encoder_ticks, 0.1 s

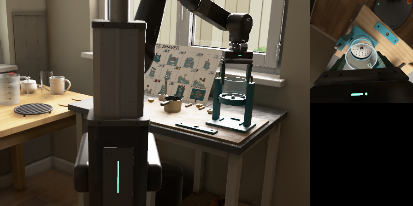R joints 56 32 80 0 69 -57, 285 -455 200, -1 0 -100, -2 100 1, 91. Torso joints 433. Base. Camera -1136 -4 505, 96 -9 -27, -9 -100 3
2687,2415,2953,2046,2828,1395,91,433,0,0,2048

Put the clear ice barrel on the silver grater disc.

2687,2415,2956,2047,2823,1395,81,433,0,0,2048
